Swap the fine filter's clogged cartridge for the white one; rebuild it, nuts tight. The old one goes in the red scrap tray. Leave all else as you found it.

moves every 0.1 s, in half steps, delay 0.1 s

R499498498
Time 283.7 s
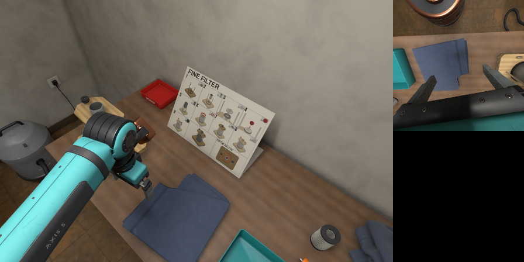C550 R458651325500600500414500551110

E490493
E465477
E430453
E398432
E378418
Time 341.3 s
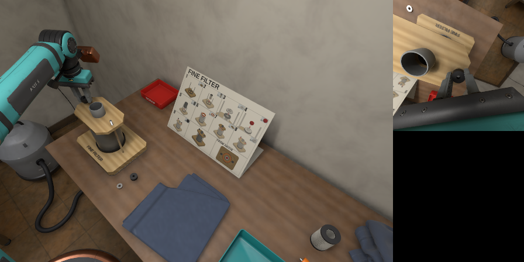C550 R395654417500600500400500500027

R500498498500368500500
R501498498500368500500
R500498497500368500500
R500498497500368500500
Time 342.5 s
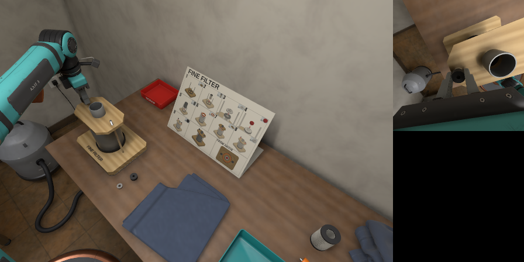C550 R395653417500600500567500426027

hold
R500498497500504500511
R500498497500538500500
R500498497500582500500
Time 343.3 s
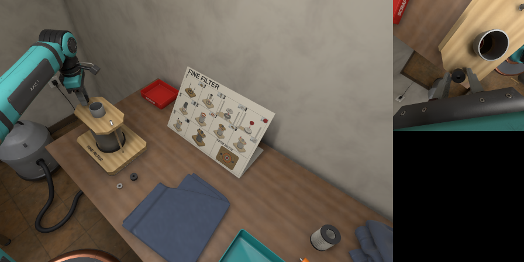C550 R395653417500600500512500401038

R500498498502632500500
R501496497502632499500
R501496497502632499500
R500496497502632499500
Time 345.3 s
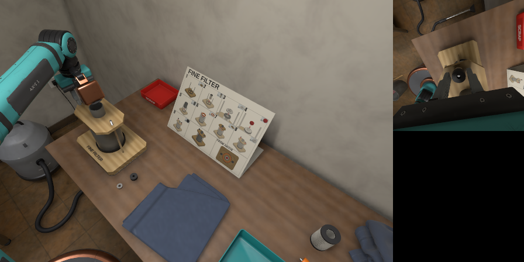C550 R395653417500600500579500561038

R501496498500558500500
R501496496
hold
hold
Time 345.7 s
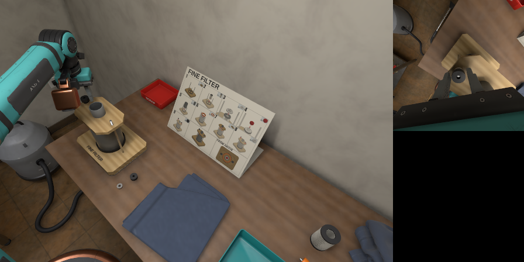C550 R395653417500600500598500518038

R499496496500500500500
hold
R500498498500490500462
R502498498500448500500
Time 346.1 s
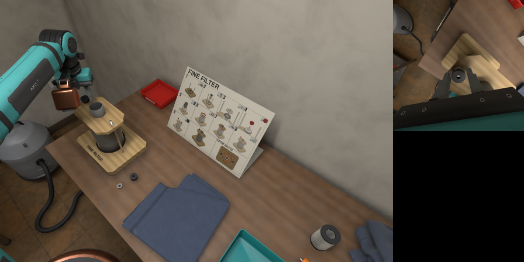C550 R395653417500600500598500518038

R502498498500406500500
R501498498500376500500
R501498498500368500500
R500498497500366500500
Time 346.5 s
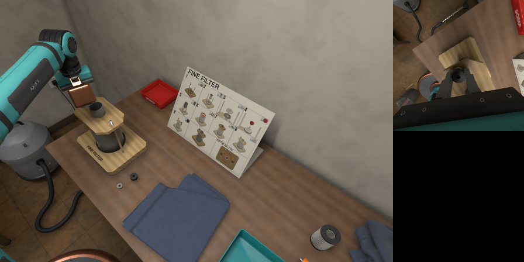C550 R395653417500600500579500561028

R500498497500366500500
R501498497500368500500
R499498498500368500500
R500498498500368500500
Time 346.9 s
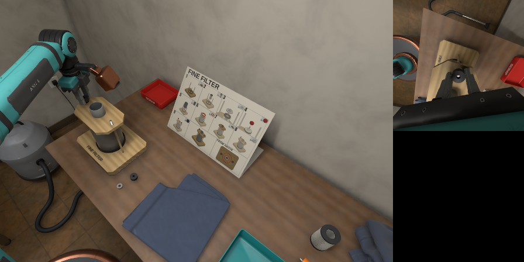C550 R395653417501600500507500600028

R501498496500368500500
R501498496500368500500
R499498497500368500500
R500498497500368500500
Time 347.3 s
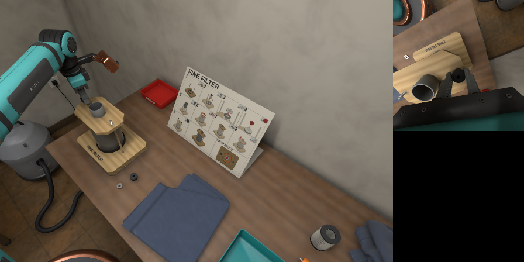C550 R395653417500600500431500573028

R501498497500368500500
R500498496500368500500
R501498496500368500500
R500498496500368500500
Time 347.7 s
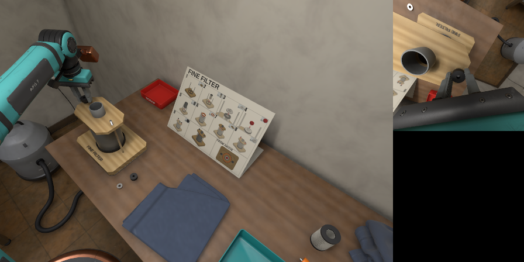C550 R395653417500600501400500498028

R501498496500366500500
R502498496500366500500
R501498496500368500500
R502498496500368500500
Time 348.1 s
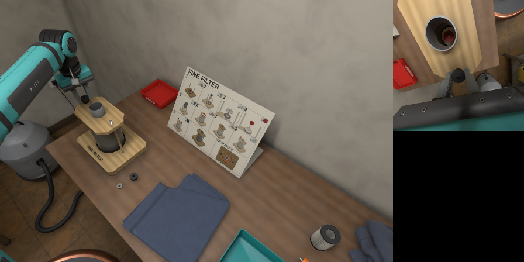C550 R395653417500600501435500424028

R501498497500368500500
R501498498500368500500
R502498498500368500500
R502498498500372500500
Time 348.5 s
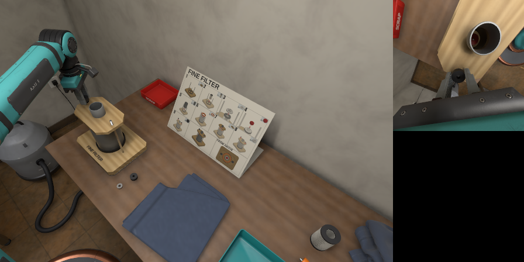C550 R395653417499600500513500401028

R501498498500410500500
R501498498500454500500
hold
hold
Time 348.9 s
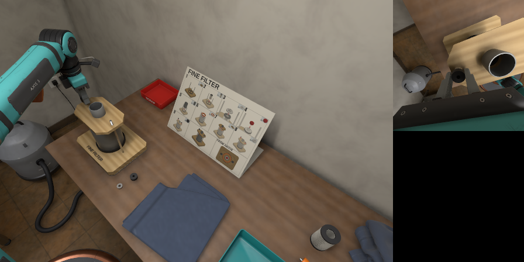C550 R395653417499600500567500426028

hold
R501498499500548500510
R501498499500594500500
R500498497500628500500
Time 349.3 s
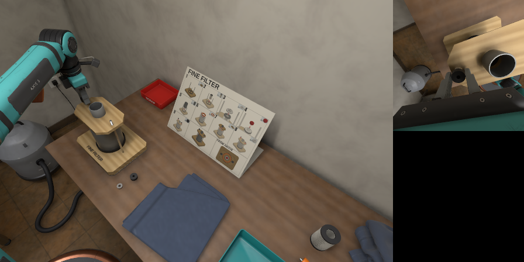C550 R395653417500600500563500423039

R500496496501632498500
R501496496502632499500
R502496496502632500500
R502498498502634500500
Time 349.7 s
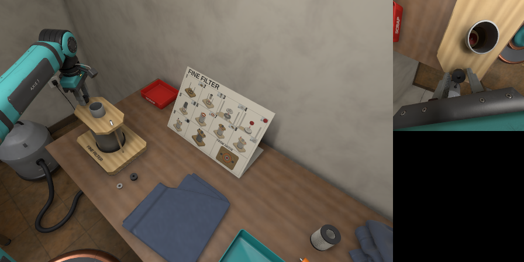C550 R395653417500600500487500401038

R501498497500634500500
R499498498502632499500
R500496497503632500500
R501496496503632499500
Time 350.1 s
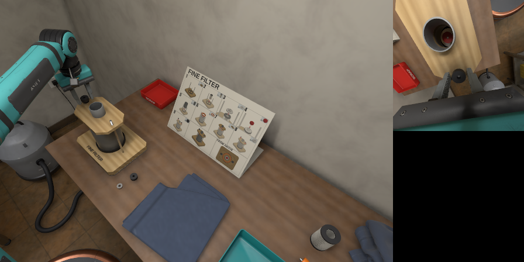C550 R395653417500600499417500444038

R502496496500632500500
R501498496500632500500
R500498498500632500500
R499496496501632498500
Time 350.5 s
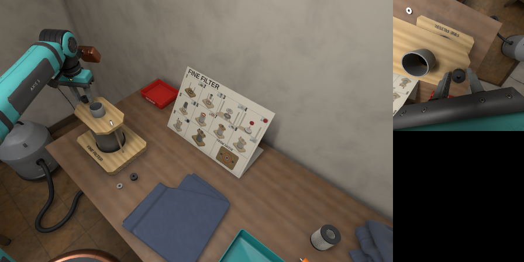C550 R395653417500600500403500523038

R501496497499632498500
R500498497499632498500
R501498498500632500500
R499498497500632500500
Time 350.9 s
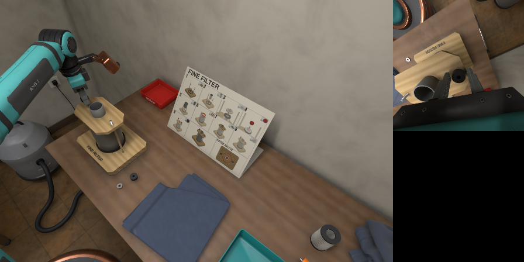C550 R395653417500600500452500588038

R499496496500632500500
R500498496500632500500
R502498498500632500500
R501498497500632500500
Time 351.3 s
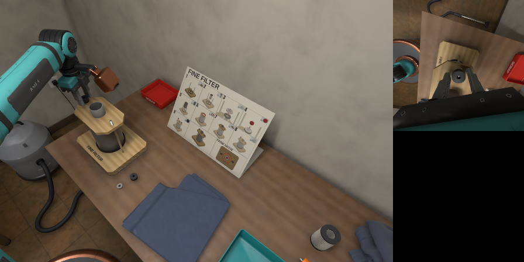C550 R395653417500600500533500594038

R501496497498632501500
R500496497499630501500
R501496498497596500500
R501498498500550500500
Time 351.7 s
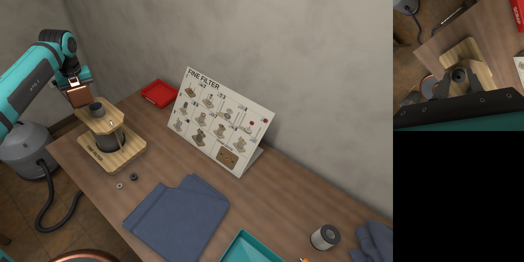C550 R395653417500600500592500539038

hold
hold
hold
R501498496500452500461
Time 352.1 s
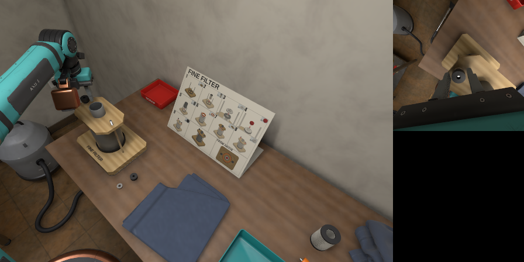C550 R395653417500600500598500518038

R501498496500406500500
R501496496500372500500
R502496496500368500500
R501496496500368500500
